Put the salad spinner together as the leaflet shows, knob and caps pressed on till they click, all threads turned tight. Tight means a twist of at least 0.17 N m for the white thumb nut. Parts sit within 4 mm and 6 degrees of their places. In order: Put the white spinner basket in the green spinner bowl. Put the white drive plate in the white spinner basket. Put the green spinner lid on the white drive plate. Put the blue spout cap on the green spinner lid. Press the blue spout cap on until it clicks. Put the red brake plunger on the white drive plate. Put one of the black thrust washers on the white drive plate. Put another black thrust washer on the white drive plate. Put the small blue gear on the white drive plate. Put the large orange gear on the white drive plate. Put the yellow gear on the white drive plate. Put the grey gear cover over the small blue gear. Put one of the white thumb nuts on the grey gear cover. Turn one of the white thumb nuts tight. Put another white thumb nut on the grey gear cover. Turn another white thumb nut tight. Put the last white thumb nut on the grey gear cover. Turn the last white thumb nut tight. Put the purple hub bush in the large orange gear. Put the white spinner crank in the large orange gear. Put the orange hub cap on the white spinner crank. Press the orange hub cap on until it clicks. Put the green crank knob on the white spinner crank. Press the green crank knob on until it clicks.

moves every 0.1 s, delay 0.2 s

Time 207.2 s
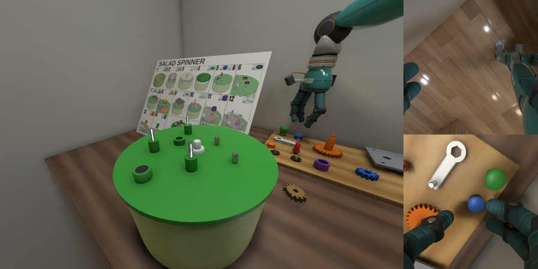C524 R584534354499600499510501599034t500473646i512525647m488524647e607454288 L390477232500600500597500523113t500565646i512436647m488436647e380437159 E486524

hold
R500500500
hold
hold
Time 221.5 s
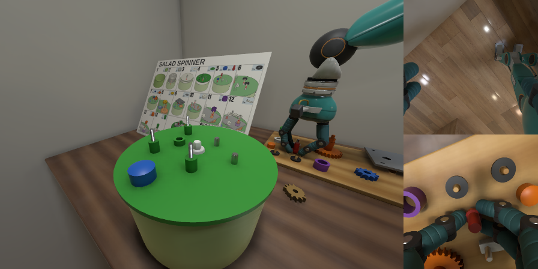C524 R568546330500600500444500583008t500488645i512514646m488512645e614455282 L390478232500600501597500523113t500565646i512436647m488436647e380437160 E486524

R496474496e502486495
R487465490500501500500e502484494
R478463481499502500500e500484495
R471463477500502500500
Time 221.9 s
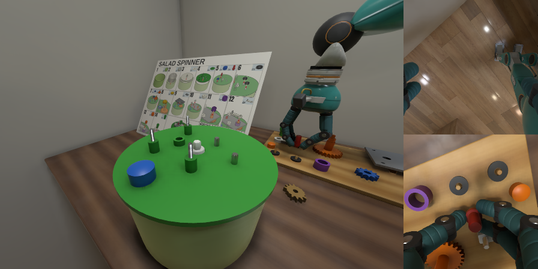C524 R565537328500600500444500583008t500488645i512514647m488512645e615450281 L390477232500600500597500523113t500565646i512436647m488436647e380437160 E486524

R468467475500502499500
R466470474499503499500
R464472474499503500500
R462474475499503500500
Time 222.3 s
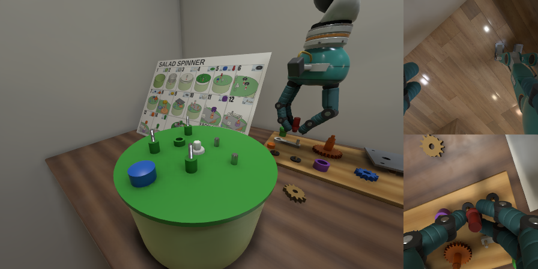C524 R549520316500600501448500586008t500488645i512514647m488512645e612444281 L390478232500600500597500523113t500565646i512436647m488436647e380437160 E486524

R460476476499503500500e477486512
R458479478500503500500e472484513
R456483479500503500500e467487515
R453486482499503500500i500492497m500497499e462490517
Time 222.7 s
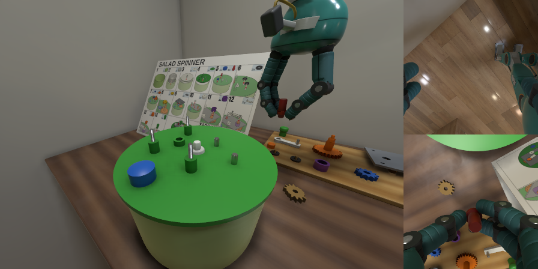C524 R533511307500600501452500588008t500488645i512514647m488512645e602438286 L390478232500600500597500523113t500565646i512436647m488436647e380437160 E486524

R451490485499503501500e457490516
R450494488499503501500
R449498490500502500500
R450505491500502500500
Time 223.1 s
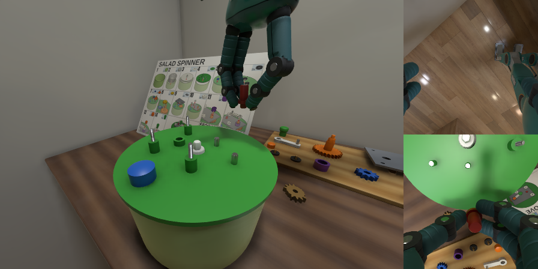C524 R512506301500600500456500590008t500488645i512514647m488512645e584433293 L390478232500600500597500523113t500565646i512436647m488436647e380437160 E486524

R454511491500502501500
R470517494
R486519497
R496512499
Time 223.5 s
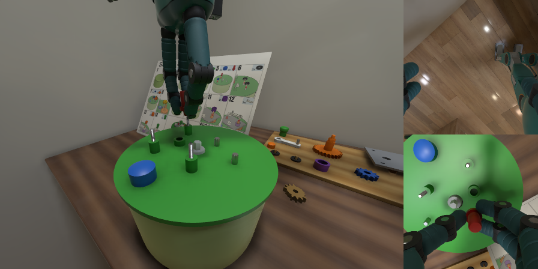C524 R493510297500600500458500591008t500488645i512514647m488512645e565436297 L390478232500600500597500523113t500565646i512436647m488436647e380437160 E486524

R500504500
hold
hold
R501506500500500502500
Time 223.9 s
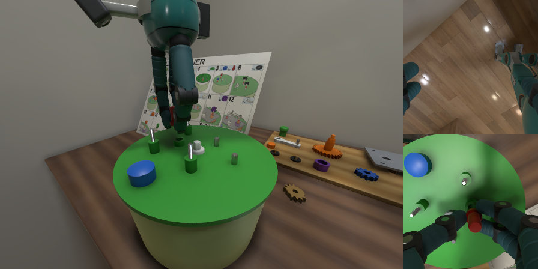C524 R492513297500600500458500591008t500488645i512514647m488512645e564437298 L390478232500600501597500523113t500565646i512436647m488436647e380437160 E486524

R502511500500500504500e508503501
R502509500500500503500
R501504500
R499503500
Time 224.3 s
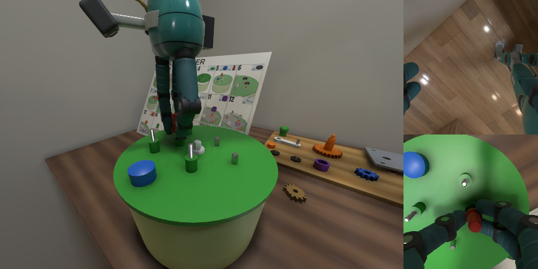C524 R492517297496600500458498591008t500488645i512514647m488512645e566438298 L390477232500600500597500523113t500565646i512436647m488436647e379437160 E486524

R499504500
R500505500
R500505500
hold
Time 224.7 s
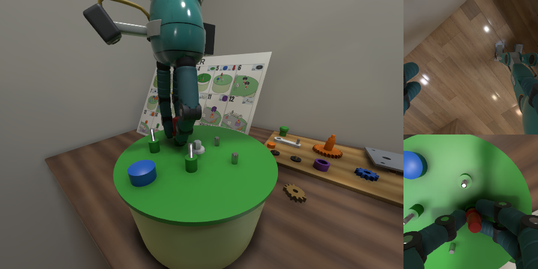C524 R492518297496600500458498591008t500488645i512513646m488512645e566439299 L390477232500600501597500523113t500565646i512436647m488436647e380437160 E486524

R500501500
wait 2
Rt500503499i500496499m500499500
Rt500499500i500499500m500499500
Rt500498500i500501500m500502500
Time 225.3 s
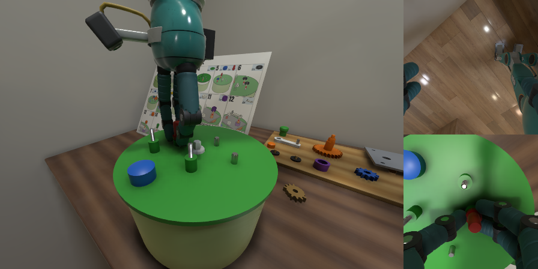C524 R492519297496600500458498591009t500487645i512514647m488513646e566440299 L390477232500600500597500523113t500565646i512436647m488436647e380437160 E486524

Rt500498500i500503500m500503500
Rt500497500i500504500m500504500
hold
Rt500497500
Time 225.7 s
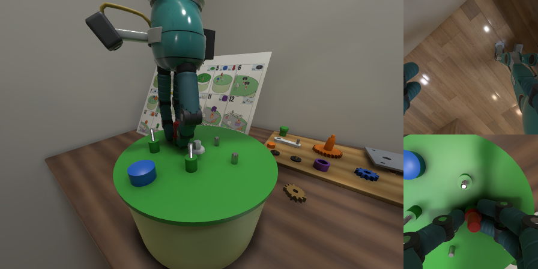C524 R492519297496600500458498591014t500484645i512516647m488515646e566440299 L390477232500600500597500523113t500565646i512436647m488436647e380437160 E486524

Rm500501501
R500493500t500498500m500502501
R500480500
R500472500
R500472500
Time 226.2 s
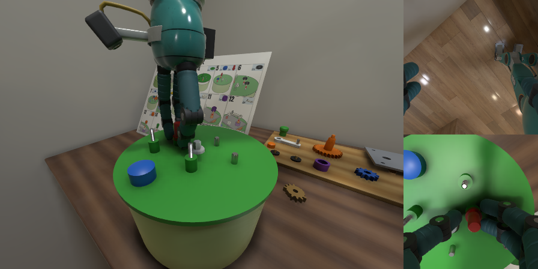C524 R492515297496600500458498591020t500481645i512518647m488518646e566438298 L390477232500600500597500523113t500565646i512436647m488436647e380437160 E486524

R500480500
R500491500
hold
hold
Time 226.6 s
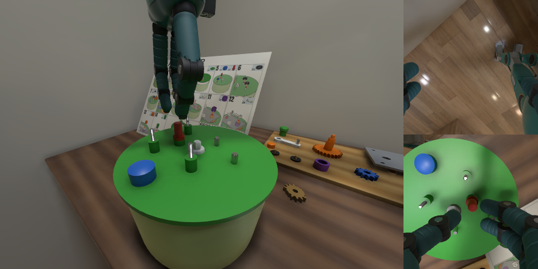C524 R492506297496600500458498591020t500481645i512518647m488518646e567434297 L390477232500600501597500523113t500565646i512436647m488436647e380437160 E486524

Rt500497501i500503500m500503501
Rt500484505i500516504m500516504
Rt500465505i500535504m500531504
Rt500456501i500547500m500546500
Rt500462496m500537497
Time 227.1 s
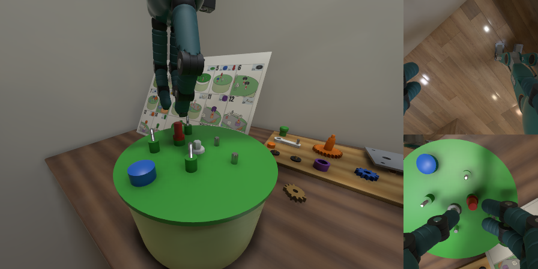C524 R492506297496600500458498591052t500465650i512534651m488533650e567434297 L390477232500600500597500523113t500565646i512436647m488436647e380437160 E486524

Ri500524495m500527495
Rt500487496
hold
Rt500497499
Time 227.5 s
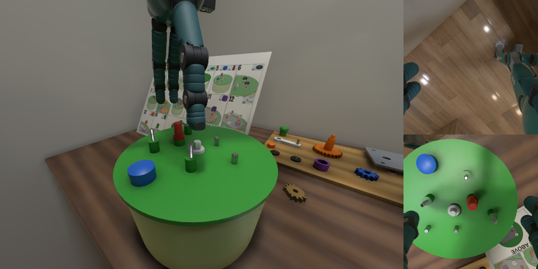C524 R492506297496600500458498591125t500428647i512570648m488571648e567434297 L390477232500600500597500523113t500565646i512436647m488436647e380437160 E486524

hold
R507500501500501500500t500509500i500492500m500491500
R520500504500503500500t500513500i500488500m500488500e520497496
R534499507500505500500t500512500i500489500m500489500e533496493
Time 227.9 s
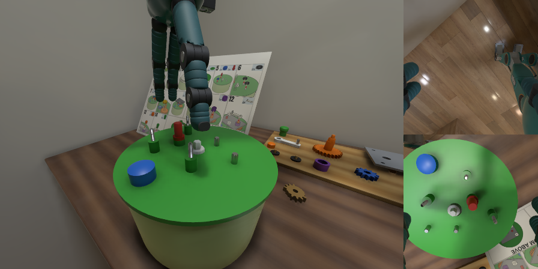C524 R493506297496600500459498591126t500426646i512571647m488572647e569434296 L390478232500600500597500523113t500565646i512436647m488436647e380437160 E486524

R545498508500507500500t500509499i500490499m500489499e543498490
R551499509499509499500t500507500i500490500m500489500e548501487
R552498510499510499500t500506500i500489500m500488500e548500482
R552498510500511499500t500506500i500488500m500488500
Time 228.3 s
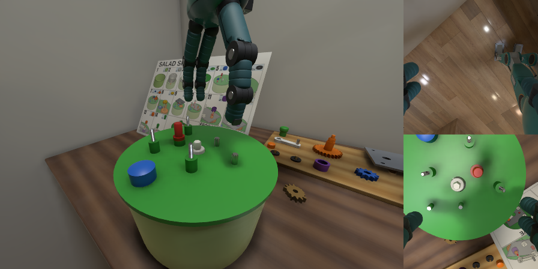C524 R509506300496600501466498594101t500440646i512558647m488558647e586433292 L390477232500600500597500523113t500565646i512436647m488436647e380437160 E486524

R552500511500512499500t500507500i500489497m500488495
R550504514499512498500t500507500i500489492m500488490
R549507517499512498500t500508500i500487485m500487485
R547512520500513499500t500509497i500488487m500489489
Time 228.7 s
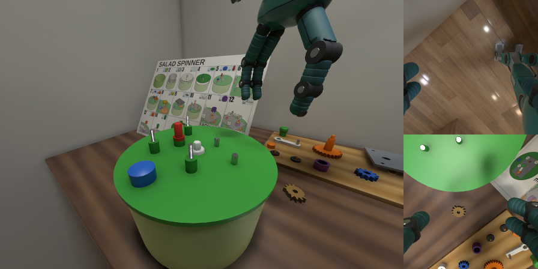C524 R535506305497600500486499599075t500449646i512541644m488540642e606436282 L390478232500600501597500523113t500565646i512436647m488436647e379437160 E486524

R543517523500513499500t500509493i500489492m500489494
R537524525500512499500t500509489i500491497m500491498
R531531527500511499500t500512487i500494499m500494499e505509499
R524538525500510499500t500511490
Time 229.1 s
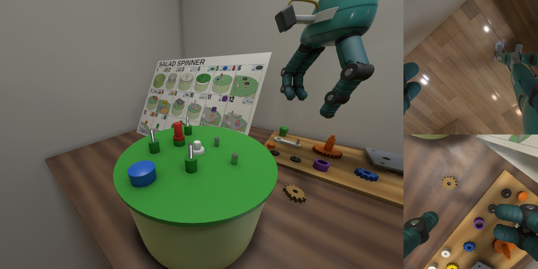C524 R552512313498600500503500600052t500459641i512528631m488527631e616441276 L390478232500600501597500523113t500565646i512436647m488436647e379437160 E486524

R517543519501508499500t500508495i500498500
R511541511501506499500t500506498
R506533505500504499500t500505500
R502521502500502500500
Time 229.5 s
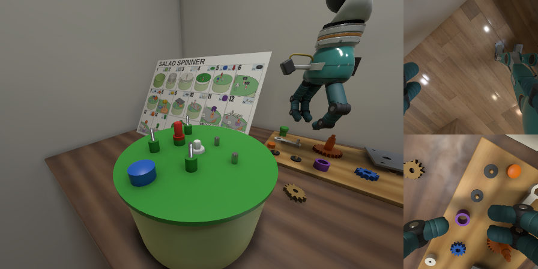C524 R563532323500600500517500598034t500472629i512523631m488523631e616446278 L390477232500600500597500523113t500565646i512436647m488436647e380437160 E486524

R500509500
hold
hold
hold
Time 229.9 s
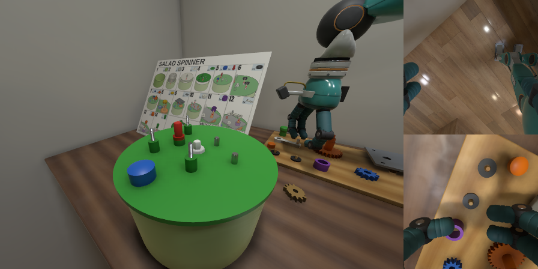C524 R563537323500600500519500598030t500476629i512523631m488523631e615449280 L390477232500600501597500523113t500565646i512436647m488436647e380437160 E486524

hold
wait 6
R499510500
R499520500
R500523501
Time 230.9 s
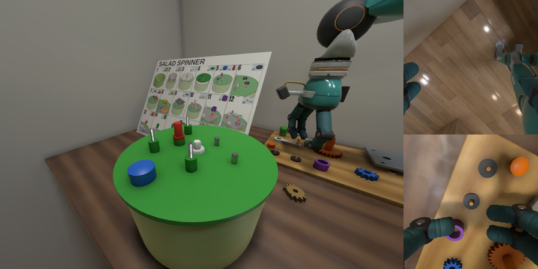C524 R563539323500600500519500598030t500476629i512523631m488523631e615449280 L390477232500600501597500523113t500565646i512436647m488436647e380437160 E486524

R500521501
R500518500501500500500e495505505
R500516500
R500509500
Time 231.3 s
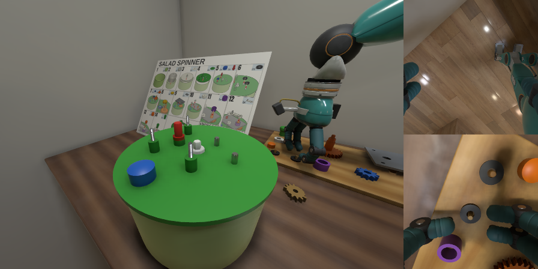C524 R563548323500600500519500598030t500476629i512523631m488523631e613453283 L390477232500600500597500523113t500565646i512436647m488436647e380437160 E486524

hold
hold
Rt500502500i500496500m500496500
Rt500503500i500495500
Rt500503500m500496500
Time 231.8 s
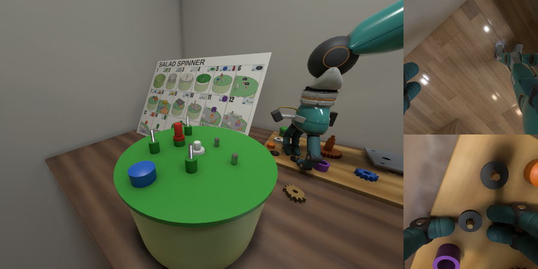C524 R563550323500600501519499598028t500477629i512521630m488521630e613454283 L390478232500600500597500523113t500565646i512436647m488436647e380437160 E486524

Rt500503500i500495500m500496500
Rt500503501i500496501m500496501
Rt500503501i500496501m500496501
Rt500503500i500495500m500496500
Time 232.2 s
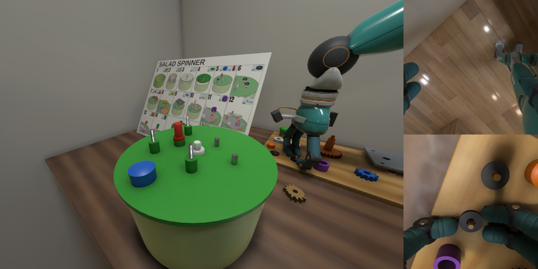C524 R563550323500600501519499598020t500480629i512516630m488517630e613454283 L390478232500600500597500523113t500565646i512436647m488436647e380437160 E486524

Rt500504500i500495500m500495500
Rt500504500i500496500m500495500
Rt500500499i500499500m500499500
Rt500502498i500498498m500498498
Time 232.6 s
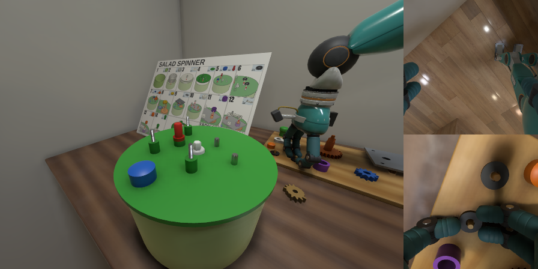C524 R563550323500600501519499598014t500482630i512513631m488514631e613454283 L390478232500600501597500523113t500565646i512436647m488436647e380437160 E486524

hold
Rt500504499i500497499m500497499
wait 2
R500489500
R499475498
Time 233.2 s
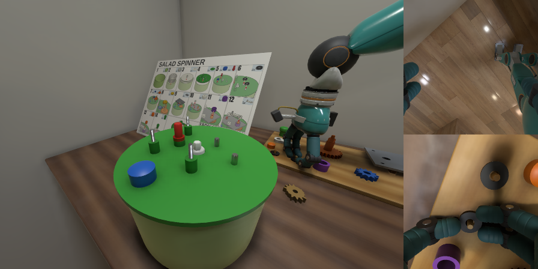C524 R563550323500600501519499598014t500482629i512513631m488514630e613454283 L390478232500600501597500523113t500565646i512436647m488436647e380437160 E486524

R491464491
R483462482
R474467475
R467473469499501499500e491484503
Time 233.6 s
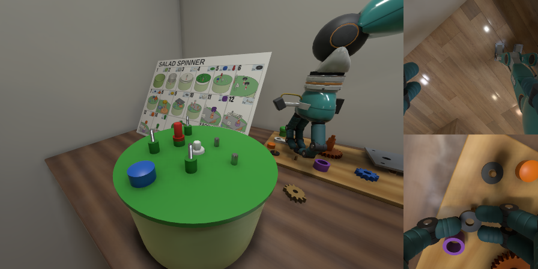C524 R559537319500600501519499598014t500482630i512512631m488514631e615448280 L390478232500600501597500523113t500565646i512436647m488436647e380437160 E486524

R462477468
R460479470
R457479473
R455479478
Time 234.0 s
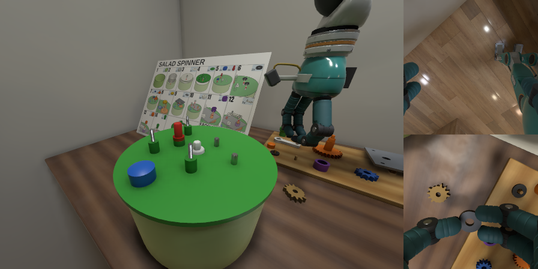C524 R545527308501600501520499598014t500482630i512512631m488514631e608442283 L390478232500600500597500523113t500565646i512436647m488436647e380437160 E486524

R452479484e462486518
R451480488e457486517
R449485491499501500500e454490516
R451492492e454495514
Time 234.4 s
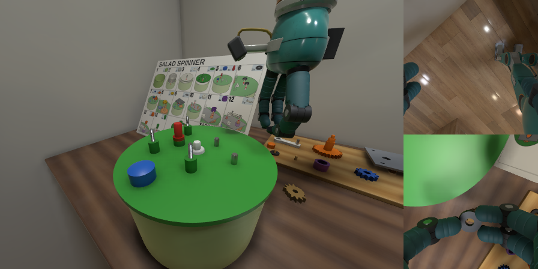C524 R524517299501600501520499598014t500482630i512512631m488514631e592436291 L390477232500600500597500523113t500565646i512436647m488436647e380437160 E486524

R466506495
R483517498
R495513499
hold
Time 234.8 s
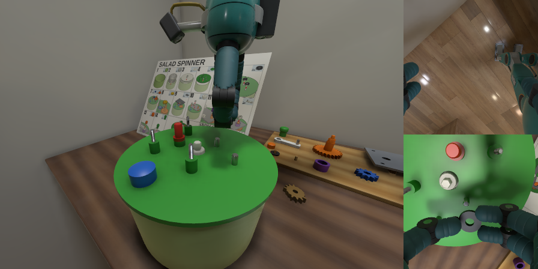C524 R507517297501600500521500598014t500482630i512512631m488514631e577437296 L390478232500600500597500523113t500565646i512436647m488436647e380438160 E486524

R500500500
hold
R500500500500500501500
R500501500499500502500
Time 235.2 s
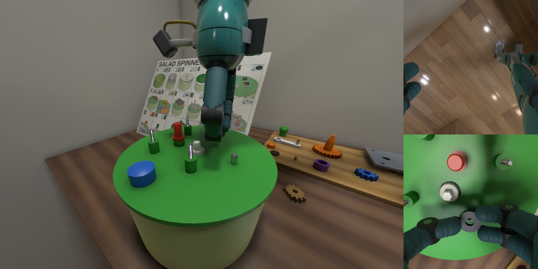C524 R506519297500600500521500598014t500482630i512512631m488514631e576438296 L390478232500600501597500523113t500565646i512436647m488436647e380437160 E486524

R500502500497500503500
R500503500
R500503500499500501500
R500504500
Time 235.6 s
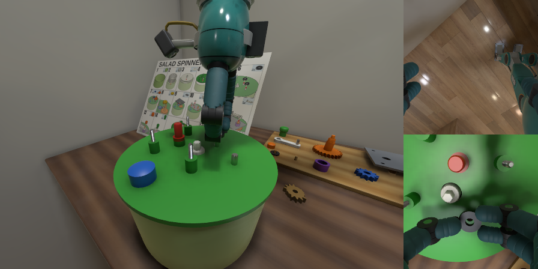C524 R506519296497600497521503598014t500482630i512512631m488514631e578439297 L390478232500600501597500523113t500565646i512436647m488436647e380437160 E486524

R500504500
R500505500
R500506500
R500506500
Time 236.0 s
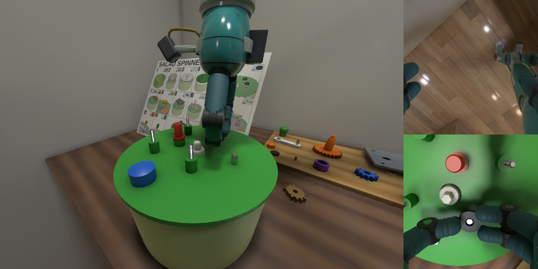C524 R506521296497600497521503598014t500482630i512512631m488514631e578440297 L390478232500600501597500523113t500565646i512436647m488436647e379437160 E486524

R500504500
R500502500
R500501500
hold
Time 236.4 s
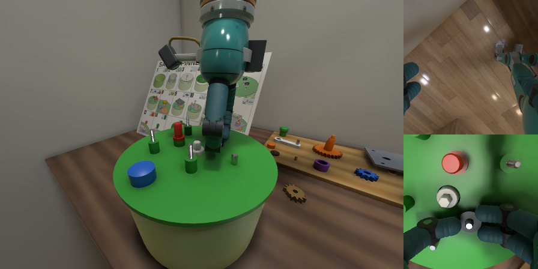C524 R506523296497600497521504598014t500482630i512512631m488514631e578441297 L390478232500600500597500523113t500565646i512436647m488436647e380437160 E486524

hold
Rt500503499m500498499
Rt500501500i500499500m500499500
Rt500499500i500501500m500501500
Rt500498500i500503500m500502500
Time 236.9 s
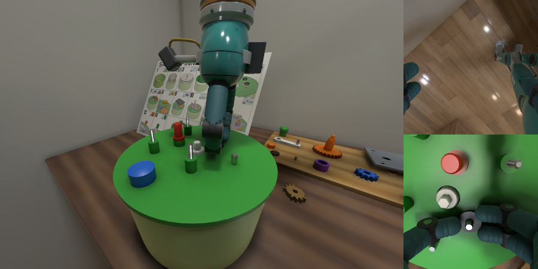C524 R506523296497600497521504598014t500482630i512512631m488514631e578441297 L390478232500600500597500523113t500565646i512436647m488436647e380437160 E486524

Rt500496500i500504500m500504500
Rt500497500i500507500m500505500
Rt500499500i500505500
hold
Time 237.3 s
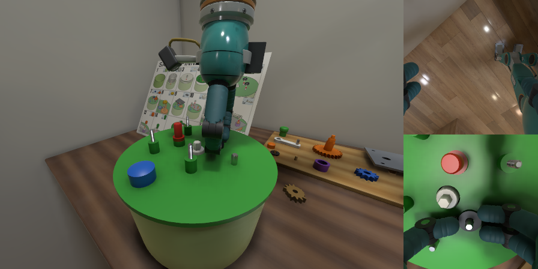C524 R506523296497600497521504598022t500479630i512518631m488518631e578441297 L390478232500600500597500523113t500565646i512436647m488436647e380437160 E486524

hold
hold
R500498500
R502488500500498500500
R508478500500495500500t500497500i500503500m500503500
